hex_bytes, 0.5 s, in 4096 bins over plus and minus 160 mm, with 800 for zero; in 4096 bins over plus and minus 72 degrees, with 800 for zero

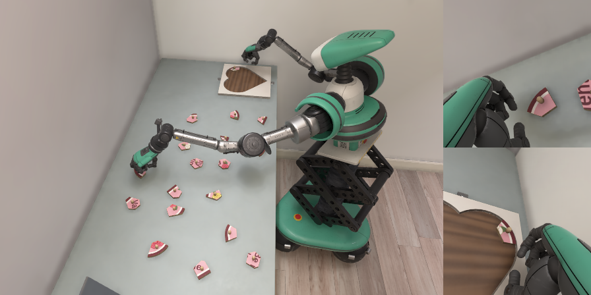R 170 1057 1759, -1 100 0, -82 -1 58, 11, tips 18 29 106, 17 66 108, 6 43 74, -10 40 66, -21 39 59. L -310 1068 948, -1 100 1, 97 0 26, 10, tips 17 -29 106, 18 -65 108, 6 -43 74, -10 -40 66, -21 -39 60. Base. Camera 1942, 0 70 71, 100 0 0

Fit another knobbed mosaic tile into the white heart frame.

8037FE7FA800800800E1D800800800800800800800800800800800800800800800800800800800800800E498008008008008008008008008008008008008008008004BAC32732
